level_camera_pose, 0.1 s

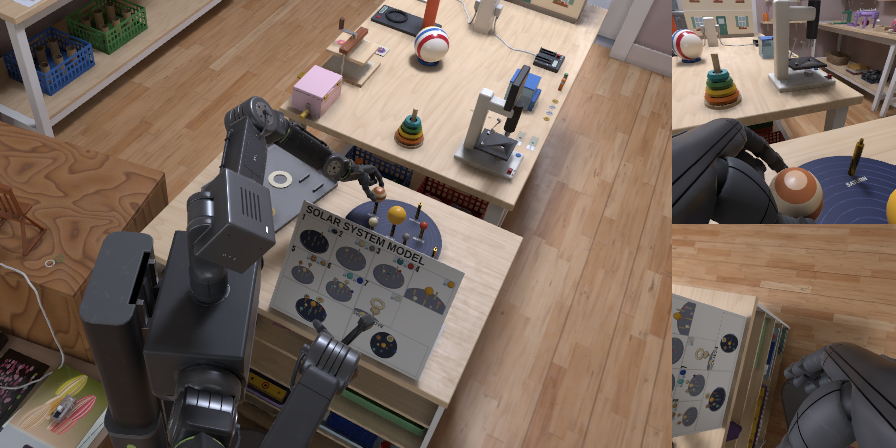R 88 986 613, -27 47 84, 53 80 -28, 81, tips 13 -10 103, 18 89 104, 3 90 105, -11 90 102, -24 88 86. L 250 1342 1345, 57 76 -31, -47 0 -88, 26, tips 13 -11 105, 13 -62 105, 6 -38 53, -9 -36 47, -18 -35 43. Base. Camera 1444, 7 74 67, 100 -10 0
R522746403473547584553580472081t500500500i500500500m500500500r500500500l500500500 L562835586557576469453500412026t500500500i500500500m500500500r500500500l500500500 B500500500

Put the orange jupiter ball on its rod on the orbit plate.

L563837586557576469453500412011t501484498i502516496r500501499
